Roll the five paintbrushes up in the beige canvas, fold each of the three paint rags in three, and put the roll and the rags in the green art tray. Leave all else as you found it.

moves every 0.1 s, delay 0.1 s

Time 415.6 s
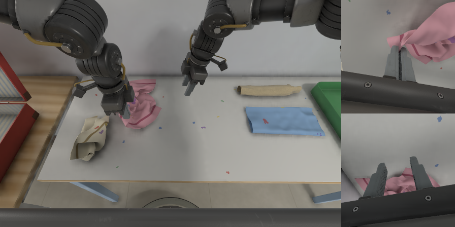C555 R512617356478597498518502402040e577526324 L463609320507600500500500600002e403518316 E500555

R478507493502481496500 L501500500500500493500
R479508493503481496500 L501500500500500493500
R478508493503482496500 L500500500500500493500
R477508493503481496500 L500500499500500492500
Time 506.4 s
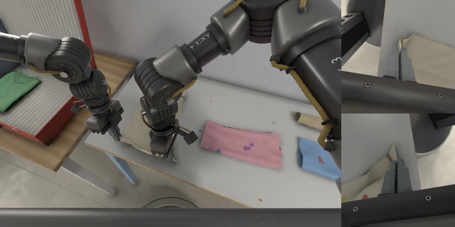C555 R499632293513596474466480408002e539528322 L453632310516595473533520592002e389535315 E500555

hold
hold
hold
hold
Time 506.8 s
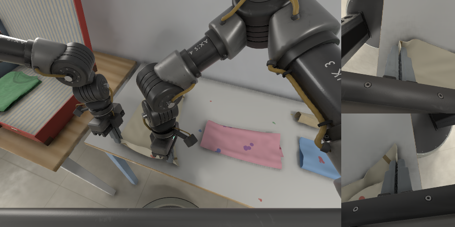C555 R499633292512596474466480408002e539530322 L453633309516595473533521592002e390536315 E500555

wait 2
R499500500 L499500501
R498500501
L499500501
hold
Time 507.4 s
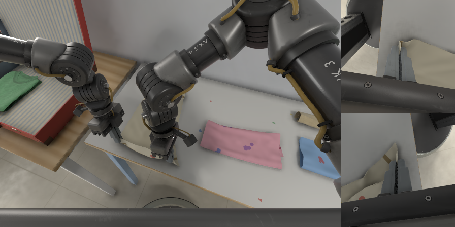C555 R498633293512596474466480408002e539530322 L452633310516595473533521592002e390536315 E500555

hold
hold
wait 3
R500500498499500500510 L500500499499500500510
R500500498499500500518 L499500498499500500518
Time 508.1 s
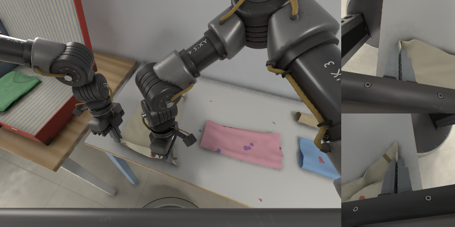C555 R498634293512596474466480408002e539530322 L452633310516595473533521592002e390536315 E500555

R499500497 L499500497
R499500498500500500521 L499500497500500500513
R499500497 L499500497
R499500497499500500510 L499499498499500501510
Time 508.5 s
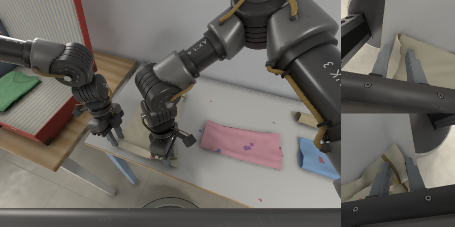C555 R498634292512596474466479408030e539530322 L452633309516595472533522592029e390536315 E500555

R499500497 L499499498
R500498498499500501500 L500498498
R501488501501501503500e510487501 L501489501
R502477505503502505500e517479500 L502477505502501501500
